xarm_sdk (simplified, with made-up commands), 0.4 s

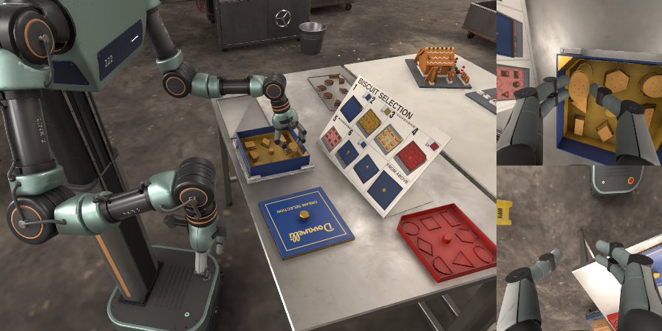R 402 -341 185, 0 0 -100, 0 100 0, 50, tips 0 -34 145, 12 33 146, -12 33 146. L 539 234 83, 29 -2 -96, -86 -44 -25, 27, tips 0 23 145, 12 -21 146, -12 -21 146. Base. Camera 584 -742 822, -16 74 -65, 98 18 -4
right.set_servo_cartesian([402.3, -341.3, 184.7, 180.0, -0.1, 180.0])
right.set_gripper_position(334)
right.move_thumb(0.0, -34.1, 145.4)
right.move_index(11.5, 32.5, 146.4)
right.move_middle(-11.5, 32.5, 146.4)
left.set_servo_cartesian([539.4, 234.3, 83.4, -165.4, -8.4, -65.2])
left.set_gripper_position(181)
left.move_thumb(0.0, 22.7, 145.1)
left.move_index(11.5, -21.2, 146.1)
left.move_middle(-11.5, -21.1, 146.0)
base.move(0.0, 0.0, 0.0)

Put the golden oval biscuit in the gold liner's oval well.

right.set_servo_cartesian([402.0, -340.3, 185.1, 180.0, -0.1, 180.0])
right.set_gripper_position(333)
right.move_thumb(0.0, -33.8, 145.1)
right.move_index(11.5, 32.8, 146.4)
right.move_middle(-11.5, 32.8, 146.4)
left.set_servo_cartesian([541.1, 232.2, 54.7, -165.2, -8.7, -65.5])
left.set_gripper_position(80)
left.move_thumb(0.0, 18.6, 144.1)
left.move_index(11.5, -17.9, 145.3)
left.move_middle(-11.5, -17.8, 145.3)
